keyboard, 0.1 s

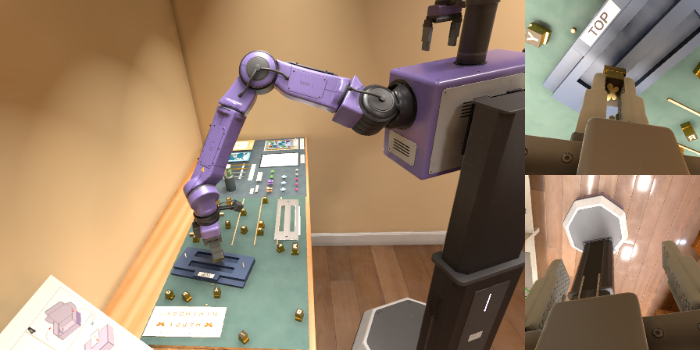R 581 230 1166, 0 100 0, 96 0 27, 94. L -205 643 690, 1 100 0, -22 0 98, 15. Base. Camera 729, -6 50 86, 99 11 0

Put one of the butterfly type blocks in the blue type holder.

L> a22 f2 w5 e8 x15
